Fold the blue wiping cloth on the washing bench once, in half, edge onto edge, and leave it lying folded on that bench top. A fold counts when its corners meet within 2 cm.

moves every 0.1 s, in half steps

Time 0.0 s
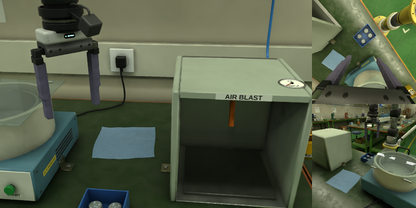C524 R465561380500600500422500437080e450476313

R500500500500500500460
R503504512500512500460
R508512533500532500460
R513522551500548500464
R516530565500558500500
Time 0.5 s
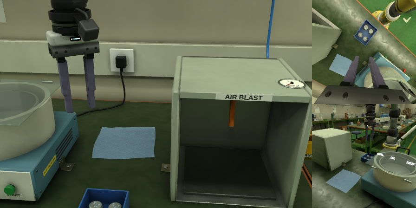C524 R467565388500600500408500460025e451478319

R518534571500562500500
R520536569500562500500
R518538569502562500500
R516540567502562500500
R516544567500562500500
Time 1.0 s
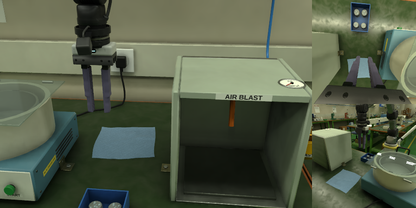C524 R472575407500600500402500518024e456488338

R516546565500562500500
R516550561502562498500
R517552559502562498500
R515556555502562500500
R513560551500562500500
